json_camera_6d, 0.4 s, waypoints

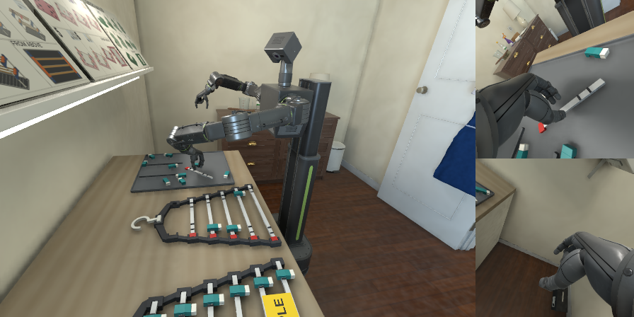R -237 -340 1418, -4 91 42, -100 -6 5, 36, tips 13 6 105, 12 72 106, 5 36 62, -8 34 56, -18 33 50. L -195 40 1040, -3 91 42, -55 34 -76, 20, tips 13 -23 105, 20 -56 105, 5 -56 105, -8 -34 55, -18 -33 50. Base. Camera 523, 4 -91 -42
{"right": {"position": [-0.237, -0.340, 1.418], "rotation": [-0.068, 0.417, -0.906, -0.997, -0.062, 0.046], "gripper": 0.036, "thumb": [0.013, 0.006, 0.105], "index": [0.012, 0.072, 0.106], "middle": [0.005, 0.036, 0.062], "ring": [-0.008, 0.034, 0.056], "little": [-0.018, 0.033, 0.050]}, "left": {"position": [-0.195, 0.040, 1.040], "rotation": [0.834, 0.258, -0.488, -0.551, 0.336, -0.764], "gripper": 0.020, "thumb": [0.013, -0.023, 0.105], "index": [0.020, -0.056, 0.105], "middle": [0.005, -0.056, 0.105], "ring": [-0.008, -0.034, 0.055], "little": [-0.018, -0.033, 0.050]}, "base": [0.000, 0.000, 0.000]}

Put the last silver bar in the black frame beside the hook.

{"right": {"position": [-0.237, -0.340, 1.418], "rotation": [-0.068, 0.418, -0.906, -0.997, -0.061, 0.046], "gripper": 0.036, "thumb": [0.013, 0.006, 0.105], "index": [0.012, 0.072, 0.106], "middle": [0.005, 0.036, 0.062], "ring": [-0.008, 0.034, 0.056], "little": [-0.018, 0.033, 0.049]}, "left": {"position": [-0.194, 0.060, 1.048], "rotation": [0.830, 0.260, -0.494, -0.557, 0.334, -0.761], "gripper": 0.021, "thumb": [0.013, -0.025, 0.105], "index": [0.020, -0.054, 0.105], "middle": [0.005, -0.054, 0.105], "ring": [-0.008, -0.034, 0.055], "little": [-0.017, -0.033, 0.050]}, "base": [0.000, 0.000, 0.000]}
